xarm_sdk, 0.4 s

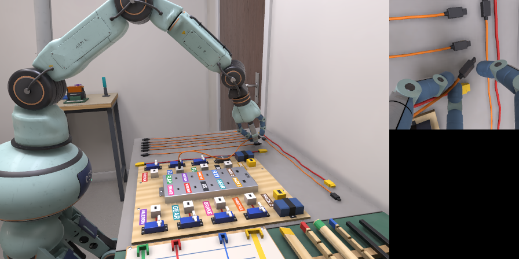R 644 -16 44, 35 13 -93, 76 -62 20, 20, tips 0 -9 147, 32 19 147, -6 5 147. Base. Camera 302 -831 367, 15 94 -31, 98 -17 -4
arm.set_servo_cartesian([644.2, -15.9, 44.2, 167.7, -18.6, 54.6])
arm.set_gripper_position(118)
arm.move_thumb(0.0, -8.5, 147.0)
arm.move_index(32.0, 19.4, 147.3)
arm.move_middle(-6.0, 4.8, 146.8)
base.move(0.0, 0.0, 0.0)

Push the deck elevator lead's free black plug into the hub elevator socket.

arm.set_servo_cartesian([644.5, -18.1, 50.7, 164.3, -24.4, 54.8])
arm.set_gripper_position(116)
arm.move_thumb(0.0, -7.6, 146.6)
arm.move_index(31.8, 19.1, 147.9)
arm.move_middle(-6.4, 3.9, 146.6)
base.move(0.2, 0.0, 0.0)
